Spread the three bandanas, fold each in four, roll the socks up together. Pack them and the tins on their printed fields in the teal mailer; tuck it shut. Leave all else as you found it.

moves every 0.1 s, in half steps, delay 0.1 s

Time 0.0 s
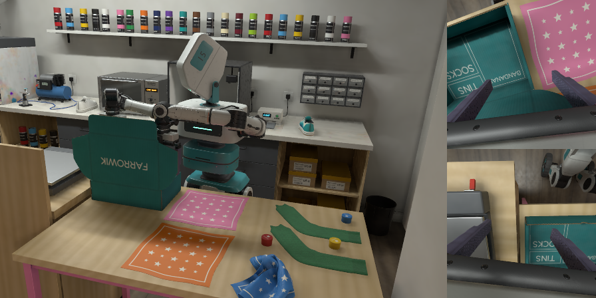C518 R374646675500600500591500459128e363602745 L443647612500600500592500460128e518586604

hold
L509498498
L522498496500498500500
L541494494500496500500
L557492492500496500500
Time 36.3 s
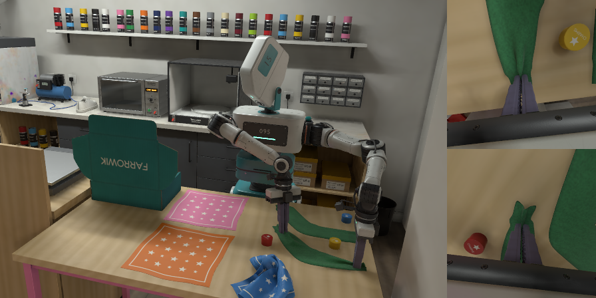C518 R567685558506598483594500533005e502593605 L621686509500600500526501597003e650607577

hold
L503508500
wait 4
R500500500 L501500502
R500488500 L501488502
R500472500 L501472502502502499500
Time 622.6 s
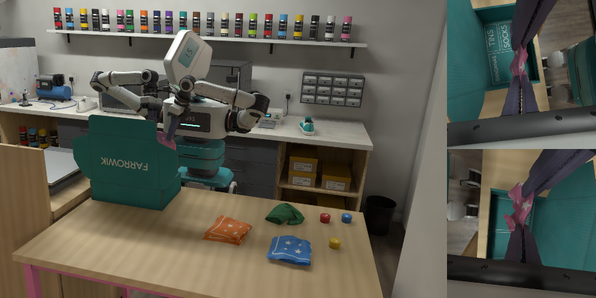C518 R429618638510595471473474407004e357566692 L447618633469594516527493596004e541573617

hold
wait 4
R492508493496500501500 L492508493496500501500
R482518486491500502500 L482518486491500502500
R470528477488500504500 L470530480488500504500
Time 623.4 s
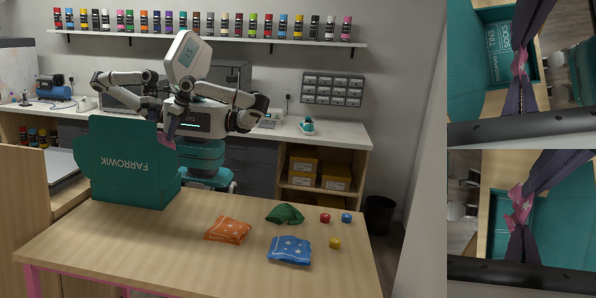C518 R429618637509595469473473408004e356566692 L447618632469594515527494596004e540573617

R464536472484498505500 L462536474484500505500
R458544469481498505500 L458542469481498505500
R456546466479498506500 L456544466479498506500
R460548468482500506500 L459548466480500507500
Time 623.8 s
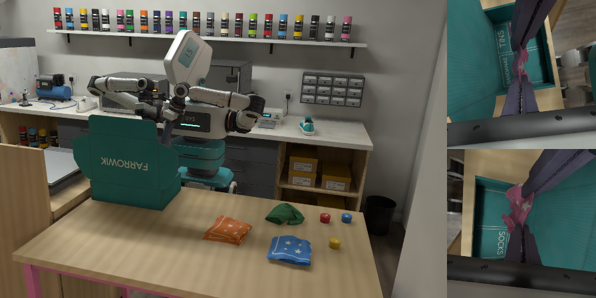C518 R421626631507591459475461411004e351573696 L439626627466594504527506596004e535574616

R467548467482500506500 L467550467480500507500
R474550469484500505500e484528509 L475552471482500506500
R479554473485500504500e488526504 L479552473482500506500
R485554474485500504500 L485554474484500505500
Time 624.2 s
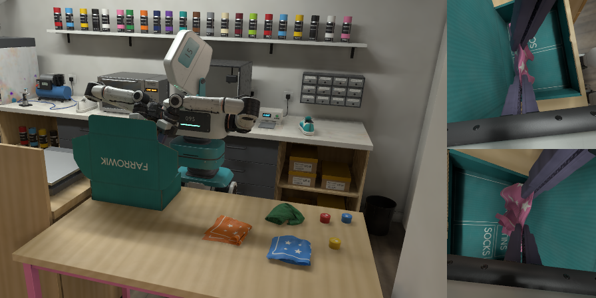C518 R413637624503585447477449417004e346580698 L431637619462592490527521594004e531576614

R487552477487500503500 L489554476486498505500
R491550482490500503500 L491550482490498503500e492510496
R495548486491500502500 L494546489491500502500e490508497
R501544494496498498500 L499542496494500499500
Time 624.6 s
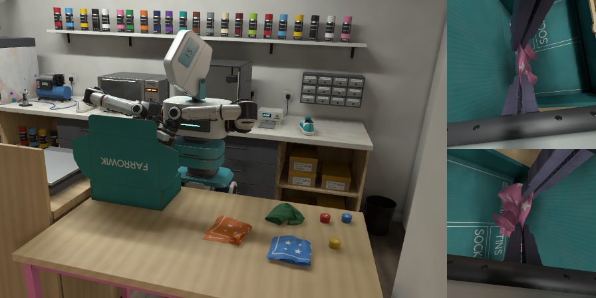C518 R410649619501579439479441422004e344587697 L428649614460589481525531592004e529580613

R505538504500498497500 L506540501500500497500
R509536511503498498500 L510538510505500496500
R512536516506498495500 L512536516505498496500
R515532519508498494500 L515532519506498495500
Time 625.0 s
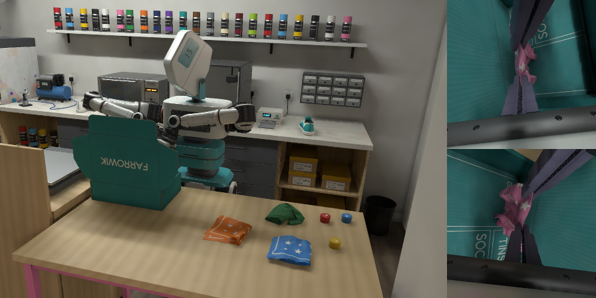C518 R411658619503579439479441422004e344592695 L429658615461590480526531591004e528583612

R513530520508498494500 L516530521508500494500
R514528522508498494500e500502500 L515528519509500496500
R513526520508498494500e502500499 L513526517509498496500
R511520514506498495500e500506497 L512520516506498495500
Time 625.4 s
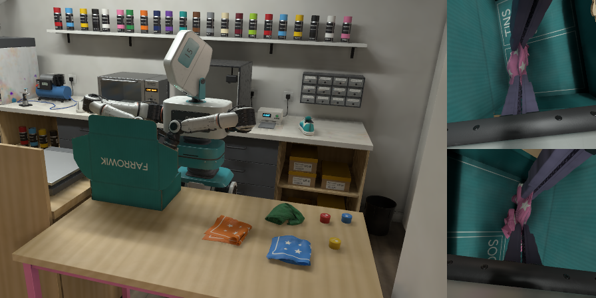C518 R414665624508582444477446419004e343594695 L432665619464592485526525593004e527586611

R507514510505498496500 L507514512505500496500
R504506505 L504508505
hold
R500500500
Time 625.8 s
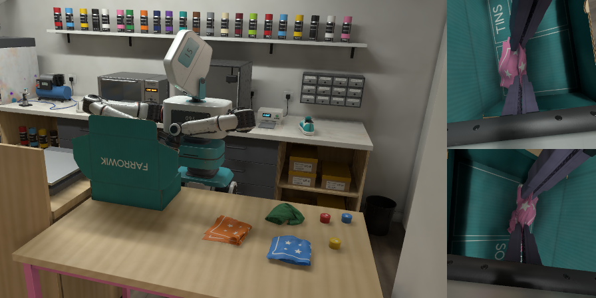C518 R416668626511584447477450417004e343595695 L434668621467594489526521594004e527587610

hold
L500500500
R502504506503500498500 L502502506502500499500
R507508512508500497500 L506506511505500496500
R511512517511498494500 L509512518510498493500
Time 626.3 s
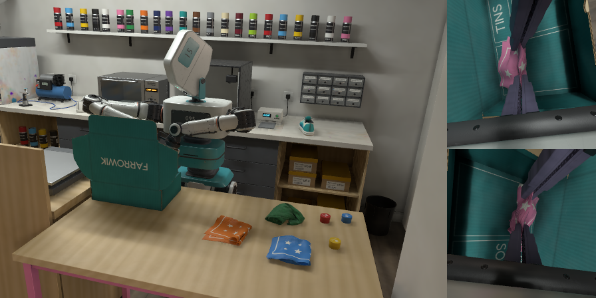C518 R416669627511584447477451416004e343595695 L434669622467594489526520594004e527587610

R513514523513496490500 L514516525514498492500
R515516529514498489500 L516518528516500491500
R519518531516498491500 L516518528516500491500
R517520529517496489500 L515518529516498491500
